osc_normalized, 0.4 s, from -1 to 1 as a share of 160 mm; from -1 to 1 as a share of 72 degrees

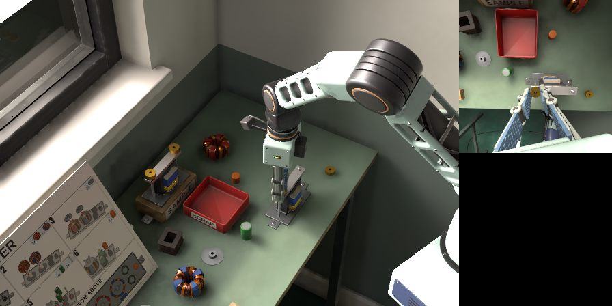R 445 146 864, 0 0 -100, 60 -80 0, 22. Camera -369 867 2120, 56 -40 -72, -61 -80 -3

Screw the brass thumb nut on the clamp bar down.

[0.000, 0.000, 0.000, 0.000, 0.000, -0.004, 0.51]
